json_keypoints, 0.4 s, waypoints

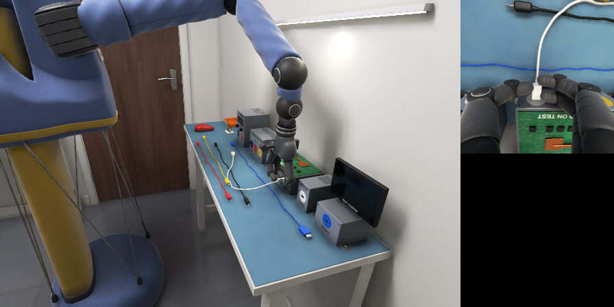R 603 -606 40, 0 5 -100, 21 98 5, 7, tips 0 -17 158, 15 9 160, -15 16 160. Base. Camera 97 -1185 491, 44 80 -42, 88 -48 0
{"arm": {"points": [603.3, -612.1, 160.1, 600.6, -619.6, 39.6, 606.4, -593.0, 40.9], "thumb": [0.0, -17.5, 158.5], "index": [15.2, 8.9, 159.7], "middle": [-15.2, 15.7, 159.8]}, "base": [0.0, 0.0, 0.000]}

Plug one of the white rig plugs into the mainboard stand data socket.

{"arm": {"points": [601.9, -611.9, 160.3, 596.7, -628.9, 39.3, 606.8, -583.6, 41.5], "thumb": [0.0, -24.9, 159.3], "index": [15.2, 24.1, 160.0], "middle": [-15.2, 22.8, 159.9]}, "base": [-0.1, 0.0, 0.000]}
